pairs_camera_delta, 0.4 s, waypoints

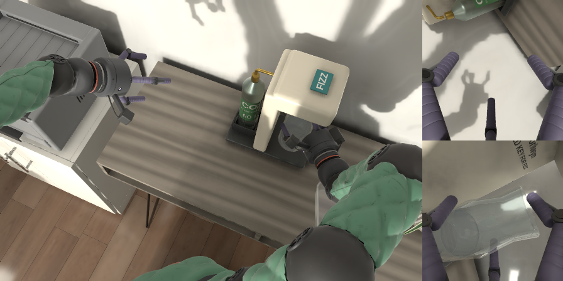R 242 -76 1024, -29 -78 55, -5 -56 -82, 102. L -138 -146 886, 65 -10 75, -44 76 49, 101. Camera 1069, 0 -42 -91

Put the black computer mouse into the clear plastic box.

R: position x=+44 y=+87 z=-50 rotation rx=-10.0 ry=+1.0 rz=+5.7 | L: position x=+0 y=+0 z=+0
